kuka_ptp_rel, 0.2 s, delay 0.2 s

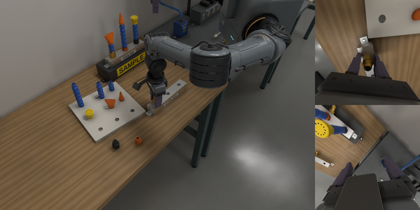R joints -19 137 39 126 -68 40 159, 381 -270 257, 0 0 -100, 0 -100 0, 94. L joints 109 39 -116 117 -71 7 3, 424 188 50, 0 0 -100, 28 -96 0, 38. Torso joints 384. Base. Camera 489 891 804, -7 -67 -74, -99 11 -1

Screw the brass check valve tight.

R: PTP_REL {A1 -0.16, A2 -0.05, A3 -0.04, A4 0.10, A5 0.12, A6 -0.23, A7 0.10}
L: PTP_REL {A1 0.95, A2 -0.41, A3 -1.45, A4 0.05, A5 1.15, A6 0.28, A7 22.93}
SET_torso({t1 1.5})
